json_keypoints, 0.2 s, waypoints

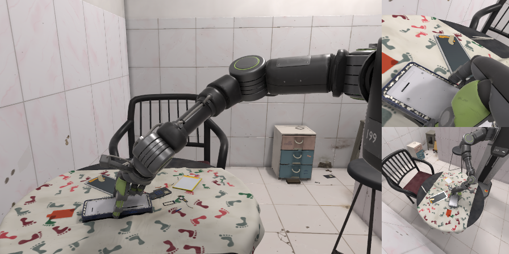R 626 -170 24, 37 12 -92, 33 -94 0, 49, tips 16 8 113, 17 96 110, 7 50 61, -12 48 55, -26 46 51. Camera 399 429 383, 6 -96 -26, -100 -6 -1
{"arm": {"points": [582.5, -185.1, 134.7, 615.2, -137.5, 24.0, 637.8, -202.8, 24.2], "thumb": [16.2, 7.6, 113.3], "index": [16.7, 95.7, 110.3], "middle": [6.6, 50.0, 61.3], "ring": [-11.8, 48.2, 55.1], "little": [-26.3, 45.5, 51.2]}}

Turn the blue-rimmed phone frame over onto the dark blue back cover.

{"arm": {"points": [582.5, -183.9, 130.6, 617.2, -143.2, 19.8, 635.1, -194.7, 19.9], "thumb": [18.0, 31.5, 110.7], "index": [17.6, 77.6, 113.3], "middle": [6.6, 50.1, 61.2], "ring": [-11.8, 48.3, 55.0], "little": [-26.2, 45.6, 51.3]}}
